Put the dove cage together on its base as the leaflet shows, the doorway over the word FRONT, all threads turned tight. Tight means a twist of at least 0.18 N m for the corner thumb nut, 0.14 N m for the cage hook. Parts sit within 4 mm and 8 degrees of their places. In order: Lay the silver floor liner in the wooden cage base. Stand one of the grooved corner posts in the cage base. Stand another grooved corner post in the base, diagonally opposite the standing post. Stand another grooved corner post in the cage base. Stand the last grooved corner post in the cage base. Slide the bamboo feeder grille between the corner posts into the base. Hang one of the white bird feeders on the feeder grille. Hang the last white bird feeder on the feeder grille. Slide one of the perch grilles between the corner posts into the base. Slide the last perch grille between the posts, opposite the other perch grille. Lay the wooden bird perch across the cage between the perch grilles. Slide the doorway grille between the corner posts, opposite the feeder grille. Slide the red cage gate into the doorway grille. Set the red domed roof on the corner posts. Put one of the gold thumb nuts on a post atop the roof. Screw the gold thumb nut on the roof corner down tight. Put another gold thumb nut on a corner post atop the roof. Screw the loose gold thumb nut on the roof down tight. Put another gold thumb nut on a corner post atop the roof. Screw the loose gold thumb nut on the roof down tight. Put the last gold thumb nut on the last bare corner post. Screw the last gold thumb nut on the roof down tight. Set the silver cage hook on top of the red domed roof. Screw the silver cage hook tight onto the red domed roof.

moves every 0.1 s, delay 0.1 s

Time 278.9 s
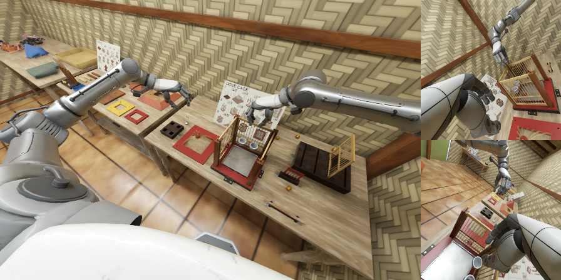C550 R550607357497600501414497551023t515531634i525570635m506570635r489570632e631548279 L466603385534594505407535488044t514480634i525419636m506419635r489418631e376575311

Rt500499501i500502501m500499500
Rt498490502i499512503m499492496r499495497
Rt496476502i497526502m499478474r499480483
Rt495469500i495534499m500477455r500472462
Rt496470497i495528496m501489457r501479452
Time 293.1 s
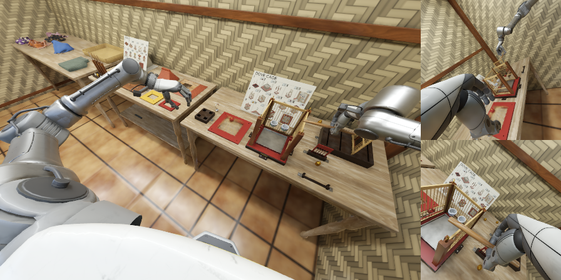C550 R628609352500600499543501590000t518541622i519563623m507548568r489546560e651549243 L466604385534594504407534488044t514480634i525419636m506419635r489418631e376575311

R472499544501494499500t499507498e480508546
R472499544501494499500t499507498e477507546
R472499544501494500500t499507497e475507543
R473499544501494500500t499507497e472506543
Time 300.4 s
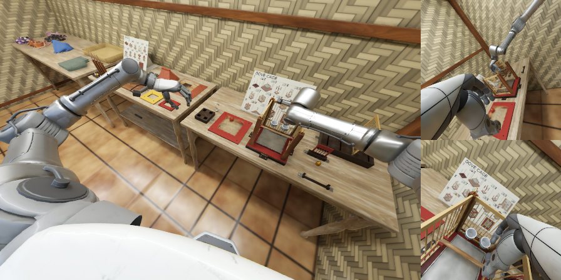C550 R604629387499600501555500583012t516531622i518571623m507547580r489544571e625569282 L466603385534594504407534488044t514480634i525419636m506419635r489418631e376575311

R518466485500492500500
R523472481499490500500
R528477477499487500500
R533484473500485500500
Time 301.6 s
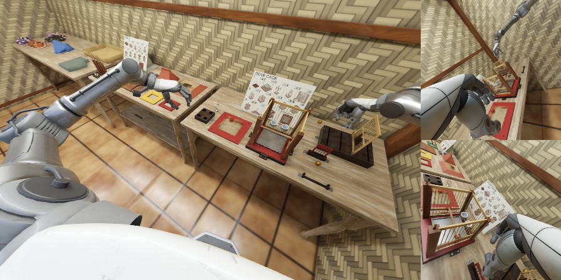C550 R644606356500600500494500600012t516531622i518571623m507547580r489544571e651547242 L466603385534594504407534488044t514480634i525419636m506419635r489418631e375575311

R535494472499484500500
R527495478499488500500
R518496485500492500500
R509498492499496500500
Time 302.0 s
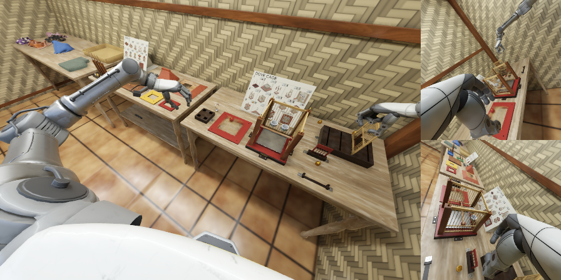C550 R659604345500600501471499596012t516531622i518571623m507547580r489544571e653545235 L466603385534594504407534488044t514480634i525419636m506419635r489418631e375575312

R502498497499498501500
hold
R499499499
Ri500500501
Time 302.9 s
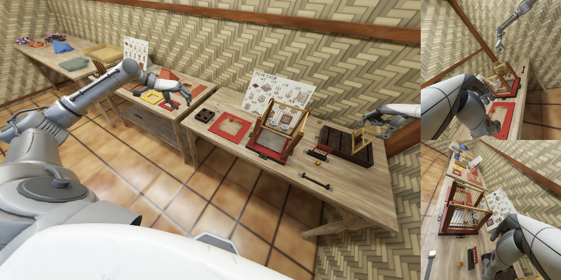C550 R661603343499600500467500594039t513517632i517591635m506552606r489542590e653545235 L466603385534594504407534488044t514480634i525419636m506419635r489418631e375575311

Ri504509498m502533510r501556517
Ri502503499m502518500r501526500
Rt500498499r501509498
Rt500499500r500504499
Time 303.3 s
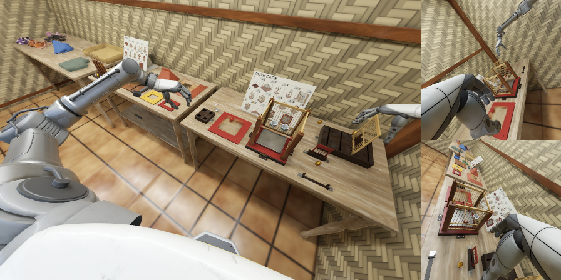C550 R661603343499600500467500594101t509491633i524609636m506607636r488609632e653545235 L466603385534594504407534488044t514480634i525419636m506419635r489418631e375575311

B502494503
B506484509
B511473516
R505503499500500500500 B516463521
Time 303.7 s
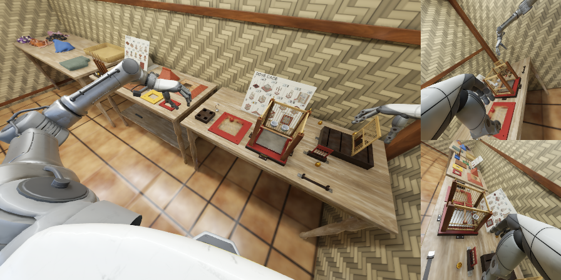C550 R662603343499600500467500594104t509490633i524609636m507612635r489613631e655546235 L467604385534594504407535488044t514480634i525419636m506419635r489418631e377575312

B520454525
B523448529
B524444531
B525441533
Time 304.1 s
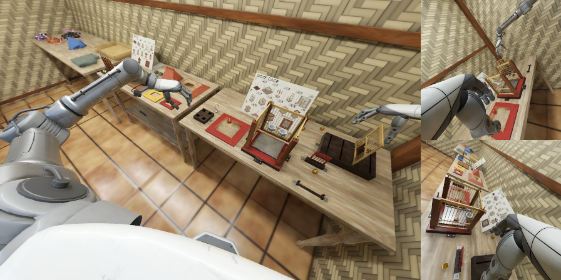C550 R662604344499600500467500594104t509490633i524609636m507612635r489613631e653546235 L466603385534594504407534488044t514480634i525419636m506419635r489418631e376575312

B525442533
B524445531
B522450528
B519456524
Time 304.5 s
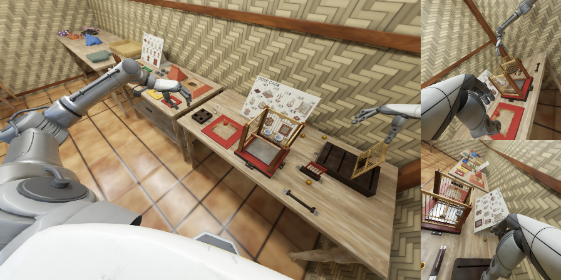C550 R661604343499600500467500594104t509490633i524609636m507612635r489613631e652545235 L466603385534594504407534488044t514480634i525419636m506419635r489418631e375575312

B515465519
B510476514
B505487508
hold
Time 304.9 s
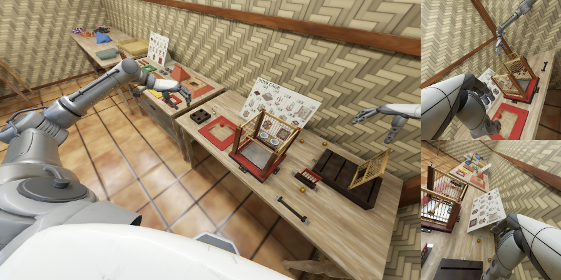C550 R661604343499600500467500594104t509490633i524609636m507612635r489613631e651545234 L465603385534594504407534488044t514480634i525419636m506419635r489418631e373575311

hold
hold
hold
hold
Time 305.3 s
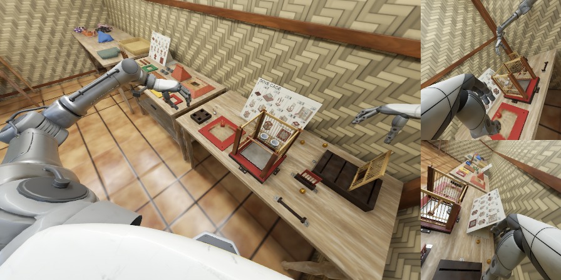C550 R661603343500600500467500594104t509490633i524609636m507612635r489613631e653545235 L466603385534594504407534488044t514480634i525419636m506419635r489418631e376575311

hold
hold
hold
hold
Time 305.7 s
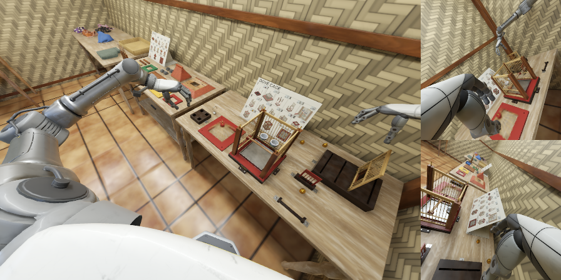C550 R661604343499600500467500594104t509490633i524609636m507612635r489613631e652545235 L466603385534594504407534488044t514480634i525419636m506419635r489418631e375575311

hold
R508502492500496500500t501505501i501500500m500497500r500496500 L508499504500501500500
R518504485500492500500t501509501i500496500m500493500r500493500 L518499509
R528507477500488500500t502511500i500493499m500490500r500490500 L527499513500502500500
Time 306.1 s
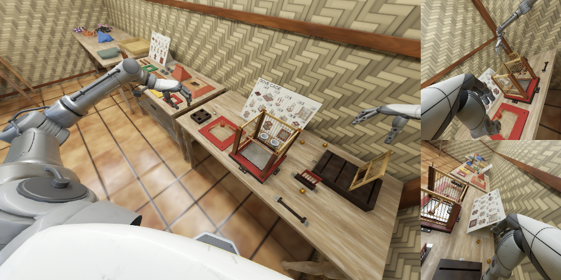C550 R663604342500600500465500594103t509491633i525609636m507612635r489612631e653546235 L467603386534594504407534489044t514480634i525419636m506419635r489418631e377576313

R534509472500485500500t502510500i500494499m500490500r500490500 L534499517500503500500
R538509469500483500500t502509500m500490500r500490500 L538498520501503500500
R538510468499482500500t502509500i500496499m500489500r500490500 L540498521501502500500
R529516474499486500500t502510500i500493500m500489500r500489500 L537499519501502500500
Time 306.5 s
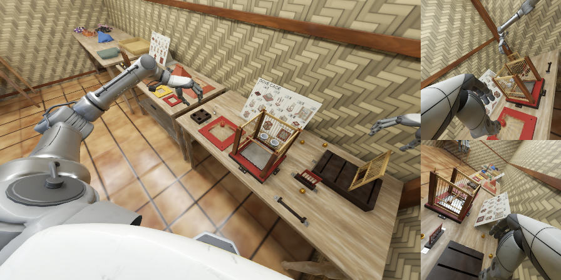C550 R677607331500600501446499584079t511505634i525600636m507599635r489599631e653550234 L481603393534594502406534492044t514480634i525419636m506419635r489418631e389579323

R519522482499490499500t502511500i500490500m500489500r500489500 L533499517501502500500
R509523490499495499500t502510500i500489500m500489500r500489500 L524498513501502500500
R501519496t501509500i500489500m500489500r500490500e496508511 L516498509
R498511498t501509500i500490500m500489500r500490500 L507499504
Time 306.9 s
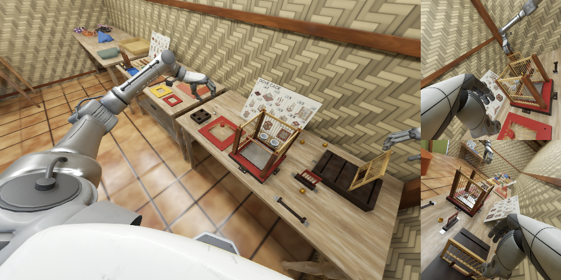C550 R686617323500600500433500574053t513518634i525589636m507585635r489585631e651555240 L495603401534594501406534496044t514480634i525419636m506419635r489418631e404579332

Rt501509500i500490500m500490500r500490500
Rt501508500i500489500m500495500r500495500
Rt500502500i500494500m500496500r500496500
Rt500502500i500495500
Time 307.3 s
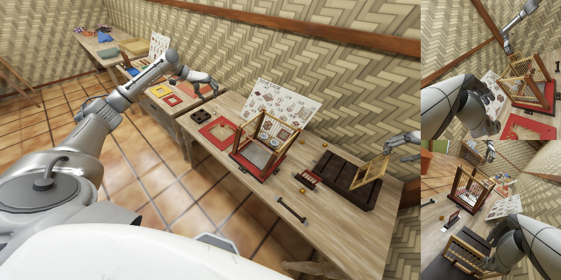C550 R686620323500600500433500574030t515528634i525576636m507572635r489573631e651556240 L498603402534594502406534496044t514480634i525419636m506419635r489418631e406579334

Rt500503499i500497499m500497499
Rt500500501i500498500m500500499
Rt500501500i500498500m500500499
Rt500505499i500496499m500499500
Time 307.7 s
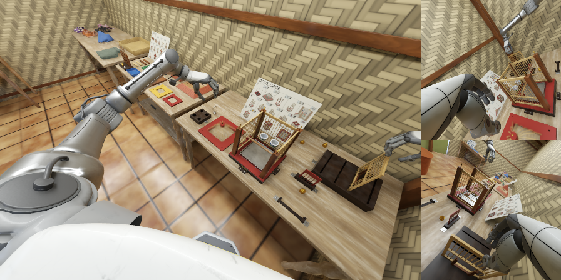C550 R686620323500600500433500574024t515530634i525571636m506570634r489571631e651556241 L498603402534594502406534496044t514480634i525419636m506419635r489418631e406579334

Rt500501500i501500500m500501501
Ri500502500m500501501
hold
Rt500499500
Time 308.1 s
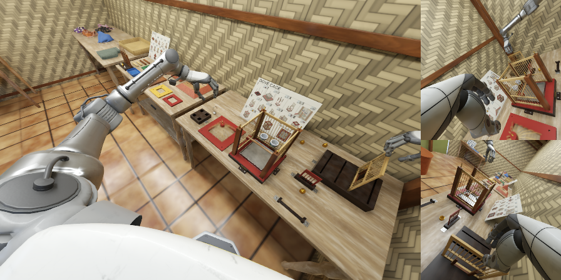C550 R686620323500600500433500574023t515531634i525570635m507571635r489571631e651556241 L498603402534594502406534496044t514480634i525419636m506419635r489418631e406579334

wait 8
R497498499 L498499499
hold
hold
hold
R497506498501500500500
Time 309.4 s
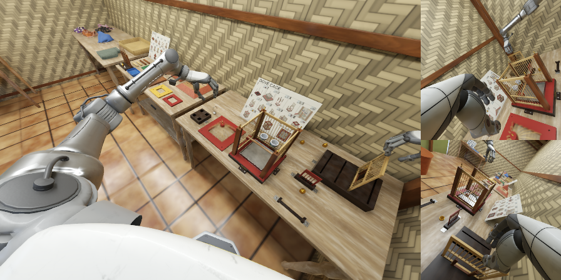C550 R686620323500600500433500574024t515531634i525571635m507571635r489571631e651556240 L498603402534594502406534496044t514480634i525419636m506419635r489418631e406579334

R496513497
R497516497
R498516498
R498515499
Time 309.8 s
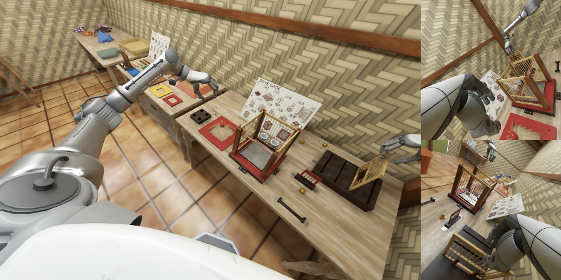C550 R685625323500600500433500574024t515531634i525571635m507571635r489571631e651559240 L498603403534594502406534496044t514480634i525419636m506419635r489418631e406579334

R499511499500500500500
hold
R498500498
hold
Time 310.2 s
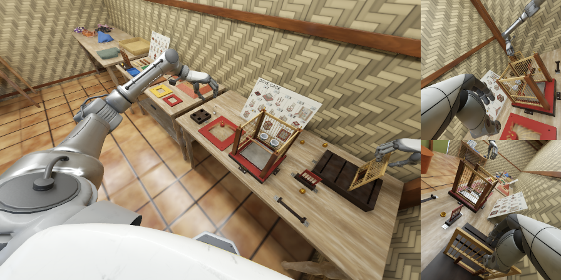C550 R685630323500600500433499574024t515531634i525571635m507571635r489571631e650561241 L498603402534594502406534496044t514480634i525419636m506419635r489418631e406579334

hold
Rt501507500i501494500m500493500r500508500
Rt503516498
Rt503516498i501494500m500492499
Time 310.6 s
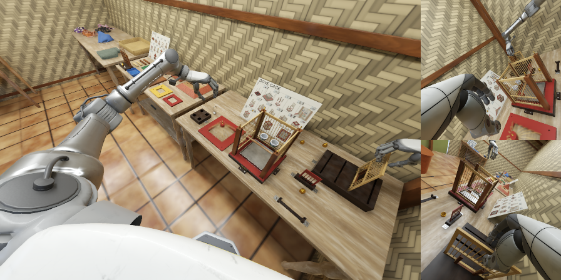C550 R685630322500600500433500574021t516532634i525570635m507569636r489573631e650561241 L498603403534594502406534496044t514480634i525419636m506419635r489418631e406579334

Ri500494500m500491498
Rt501506499i499494500m500491498
Rt502510497i499493499m500491497
Rt503514496i498492498m499490496
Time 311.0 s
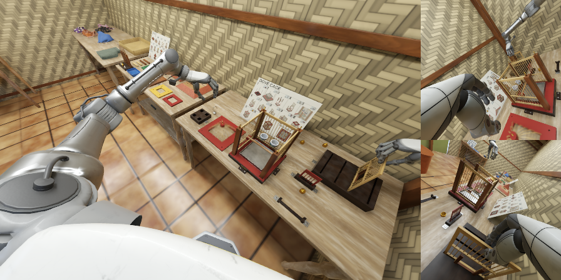C550 R685630322500600500433500574003t517543634i526562636m507562636r489579631e650561241 L498603402534594502406534496044t514480634i525419636m506419635r489418631e406579334

Ri498491497
hold
hold
R498489499
R498479499
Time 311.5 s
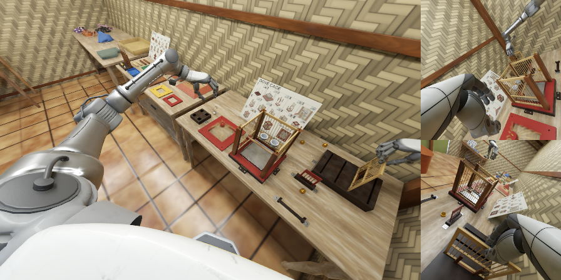C550 R685628322500600500433500574001t517543634i525561636m506561636r489579631e651560240 L498603402534594502406534496044t514480634i525419636m506419635r489418631e406579334

R499472499
R499468499
R498463499e501483504
R498458499e501480502
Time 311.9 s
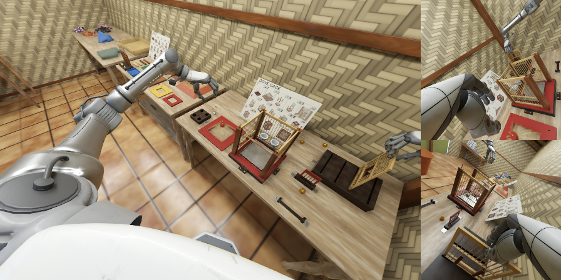C550 R685617323500600500433500574001t517543634i525561636m506560636r489579631e651556238 L498603402534594502406534496044t514480634i525419636m506419635r489418631e406579334

R498452499e500480503 Le503498502
R498447499e499479505
R498445499e498479508
R498448498e497479510
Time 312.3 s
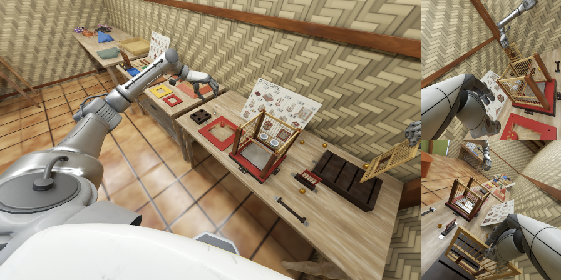C550 R685597323500600501433500574001t517543634i525561636m506560636r489579631e652547237 L498603402534594502406534496044t514480634i525419636m506419635r489418631e406579334

R498450499
R498453499
R498463499
R498474499
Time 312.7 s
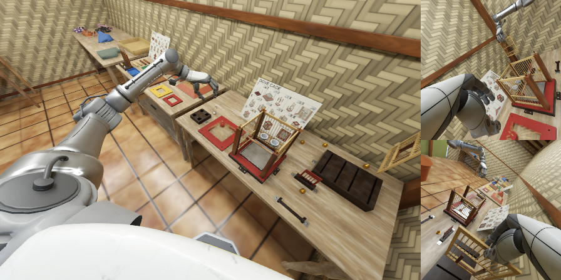C550 R686576323500600501433499574001t517543634i525561636m506560636r489579631e651537239 L498603403534594502406534496044t514480634i525419636m506419635r489418631e406579334

R498486499
hold
hold
hold
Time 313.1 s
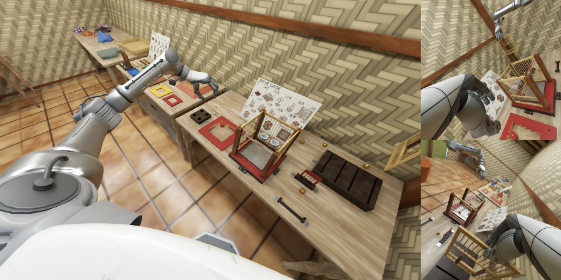C550 R685571323500600500433500574001t517543634i525561636m506560636r489579631e650535240 L498603402534594502406534496044t514480634i525419636m506419635r489418631e406579334

hold
R498488499
R497477499
R490470500500502500500
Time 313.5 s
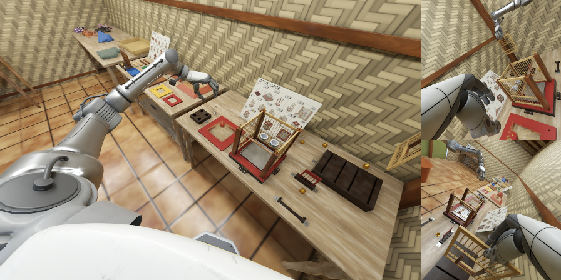C550 R685568323500600500433500574001t517543634i525561636m506560636r489579631e650534241 L498603402534594502406534496044t514480634i525419636m506419635r489418631e406579334

R481469502500505500500
R468478505500510500500
R455488507500514500500e505493467
R448494508501516500500
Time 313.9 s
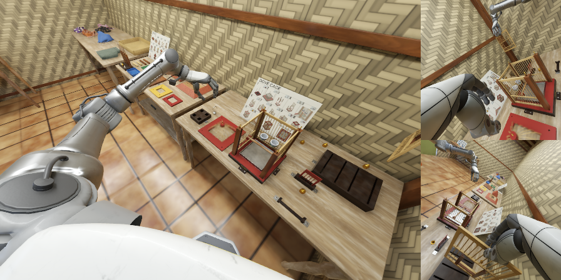C550 R676558325500600500441500581001t517543634i525561636m506560636r489579631e650530235 L498603402534594502406534496044t514480634i525419636m506419635r489418631e406579334

R446495508501517500500
R446496509501517500500
R447496510501516501500
R448495510501516501500
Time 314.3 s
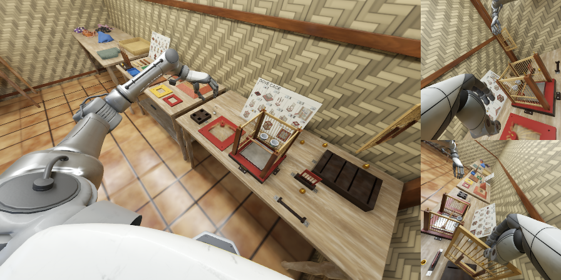C550 R653556329502600500464501593001t517543634i525561636m506560636r489579631e652527223 L498603403534594502406534496044t514480634i525419636m506419635r489418631e406579334

R447495509501516500500
R447495509500516500500
R448495509500516500500e497495519
R448495509501516501500
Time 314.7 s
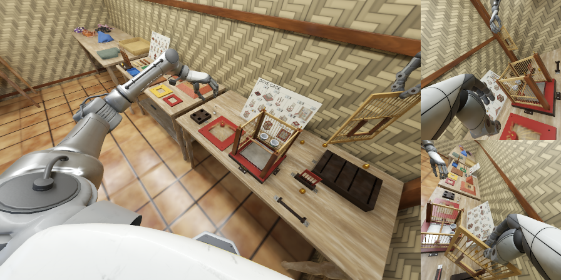C550 R631554334502600499488501599001t517543634i525561636m506560636r489579631e651525223 L498603403534594502406534496044t514480634i525419636m506419635r489418631e406579334

R448495509501516501500
R448496509500516500500
R448495509500516500500
R448495509500517500500
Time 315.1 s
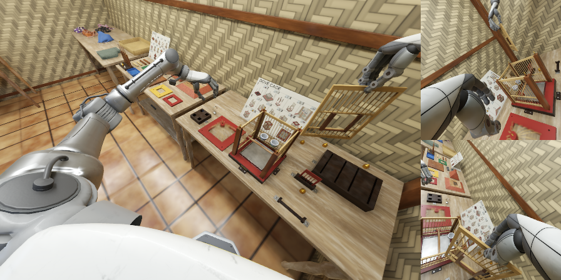C550 R609552338502600500512500599001t517543634i525561636m506560636r489579631e649523235 L498603403534594502406534496044t514480634i525419636m506419635r489418631e406579334

R448495509500517500500e481492550
R448495509500516500500e476489551
R448495509500516500500
R448495509500516499500
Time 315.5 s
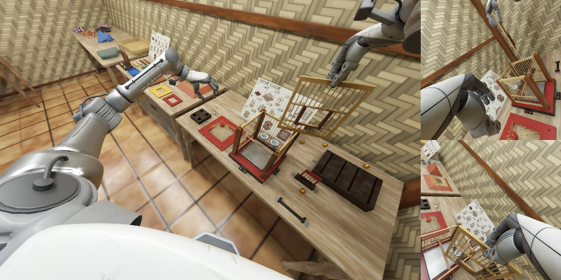C550 R586551342501600499537500593001t517543634i525561636m506560636r489579631e642520255 L498603402534594502406534496044t514480634i525419636m506419635r489418631e406579334

R449495509500516499500e461485550
R449496509500516500500e455472541
R450496508500516500500e450460532
R455500506500515500500e450462525
